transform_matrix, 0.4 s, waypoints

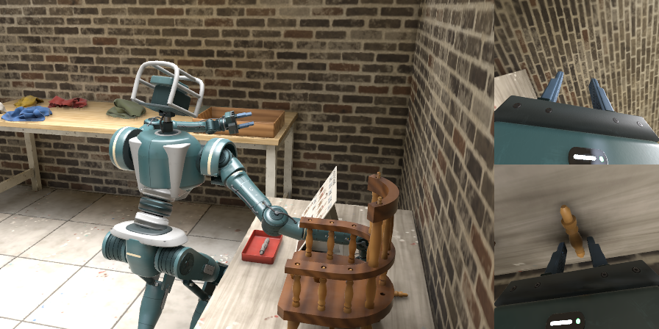R 51 -860 25, 9 -47 -88, 98 21 -1, 40. L 672 -59 424, 39 -90 20, -43 2 90, 50. Base. Camera -1443 -1011 965, 86 40 -32, 42 -91 0
right matrix: -0.191 0.977 0.092 0.051 0.858 0.212 -0.468 -0.860 -0.477 -0.011 -0.879 0.025; gripper: 0.040
left matrix: 0.812 -0.434 0.391 0.672 0.441 0.016 -0.897 -0.059 0.383 0.901 0.205 0.424; gripper: 0.050
base: 0.000 0.000 0.000

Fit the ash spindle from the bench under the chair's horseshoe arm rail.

right matrix: -0.188 0.978 0.090 0.051 0.858 0.208 -0.469 -0.860 -0.478 -0.011 -0.879 0.016
left matrix: 0.812 -0.434 0.391 0.672 0.442 0.016 -0.897 -0.059 0.383 0.901 0.205 0.424
